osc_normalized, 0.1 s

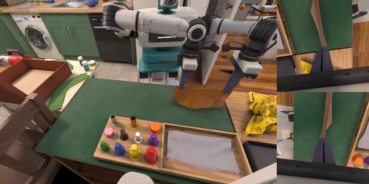R 413 44 130, 0 0 -100, 98 -20 0, 2. L 453 242 131, 0 -1 -100, -98 20 0, 2. Base. Camera 873 -146 553, -71 -3 -70, 0 100 -5

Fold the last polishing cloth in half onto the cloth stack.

[0.012, -0.008, 0.088, 0.000, 0.000, 0.000, 1.00, 0.013, -0.002, 0.081, 0.000, 0.000, 0.000, 1.00, 0.000, 0.000, 0.000]
